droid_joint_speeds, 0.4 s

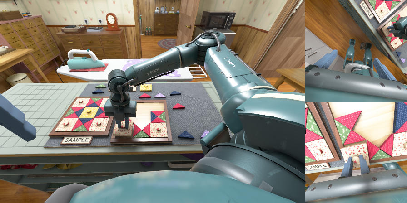R joints 99 38 -108 113 -85 70 107, 401 -109 66, -2 12 -99, -57 -82 -9, 20. L joints 146 37 -100 120 -40 90 -101, 269 106 332, 0 0 -100, 0 -100 0, 110. Torso joints 395. Base. Head -35 43. Camera 97 -48 468, 60 -42 -68, -58 -82 0

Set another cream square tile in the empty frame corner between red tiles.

[-0.06, 0.00, -0.03, -0.02, -0.06, -0.04, -0.01, 0.84, 0.00, 0.00, 0.00, 0.00, 0.00, 0.00, 0.00, 0.00, 0.000, 0.000, 0.000, 0.000, 0.00, 0.00]
